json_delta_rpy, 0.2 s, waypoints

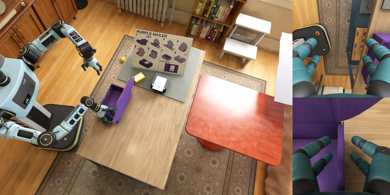R 635 -59 831, 67 -18 -72, -26 -97 0, 35, tips 19 -26 131, 19 26 131, -19 26 131, -19 -26 131. L 459 239 951, 0 0 -100, 98 -22 0, 86, tips 19 51 131, 19 -51 131, -19 -51 131, -19 51 131. Base. Camera 843 -471 2094, 0 43 -90, 99 10 5

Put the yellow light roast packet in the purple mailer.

{"right": {"position": {"x": -6.5, "y": 1.7, "z": 25.6}, "rotation": {"roll": 0.1, "pitch": 0.5, "yaw": 0.0}, "thumb": {"thumb_x": 0.0, "thumb_y": 0.1, "thumb_z": 0.0}, "index": {"index_x": 0.0, "index_y": 0.3, "index_z": -0.2}, "middle": {"middle_x": 0.0, "middle_y": -0.1, "middle_z": 0.1}, "ring": {"ring_x": 0.0, "ring_y": -0.1, "ring_z": -0.1}}, "left": {"position": {"x": 0.2, "y": 0.1, "z": -0.1}, "thumb": {"thumb_x": 0.0, "thumb_y": -0.4, "thumb_z": -0.1}, "index": {"index_x": 0.0, "index_y": 0.3, "index_z": 0.0}, "middle": {"middle_x": 0.0, "middle_y": 0.3, "middle_z": 0.0}, "ring": {"ring_x": 0.0, "ring_y": -0.1, "ring_z": 0.1}}}
